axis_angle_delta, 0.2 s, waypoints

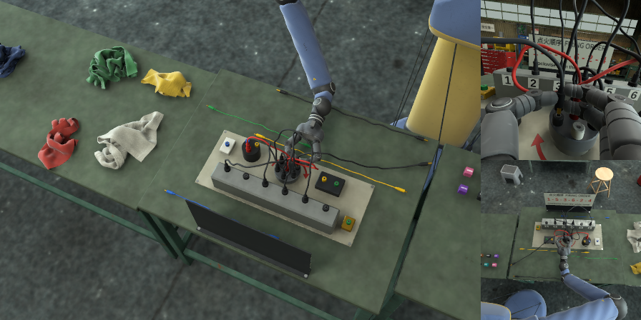R 731 -416 970, 99 10 -4, 10 -99 5, 7, tips 0 -16 158, 15 13 160, -15 14 161. Base. Camera 1504 -37 2623, -36 -31 -88, -50 86 -9

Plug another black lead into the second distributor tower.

position: 0.0 0.0 -0.4; gripper: 0.0; thumb: 0.0 0.6 -0.2; index: 0.0 -0.5 -0.2; middle: 0.0 -0.6 -0.3
base: 0.0 0.0 0.0
